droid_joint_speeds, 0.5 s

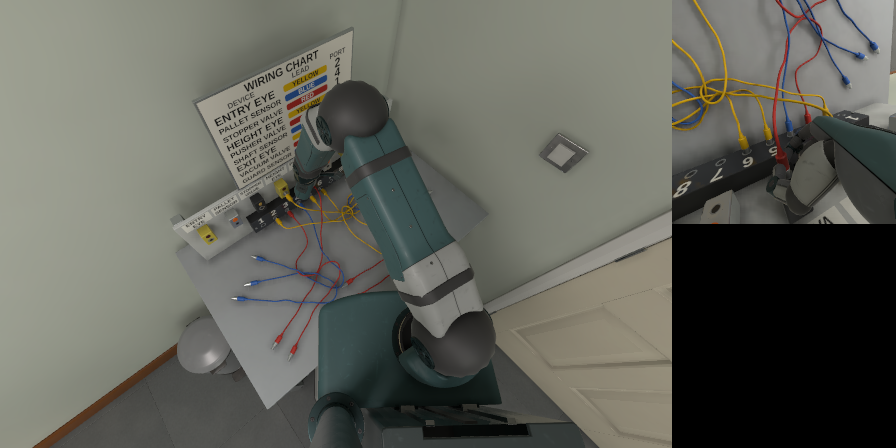R joints -28 55 98 4 -128, 598 247 144, 80 -11 -60, -49 46 -74, 2, tips 20 34 106, 19 58 108, 7 45 63. Torso joints 859. Camera 3 170 942, 47 -1 -88, -2 -100 0

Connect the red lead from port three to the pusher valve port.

[0.01, -0.04, 0.08, -0.05, -0.01, 0.91, 0.001, -0.047, 0.023, -0.008, 0.050, 0.025, 0.000, 0.000, 0.000, 0.000]
